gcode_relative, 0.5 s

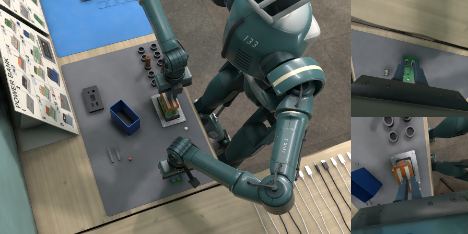R 324 -1 91, -1 0 -100, -100 1 1, 10. L 399 249 17, 0 0 -100, 100 0 0, 23. Base. Camera 662 723 1432, -21 -42 -88, -93 35 6

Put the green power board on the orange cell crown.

T1 G91 G1 X1.2 Y-1.9 Z15.0 A0.0 B0.0 C0.0 S15.0
T2 G91 G1 X0.0 Y0.0 Z0.0 A0.0 B0.0 C0.0 S12.0
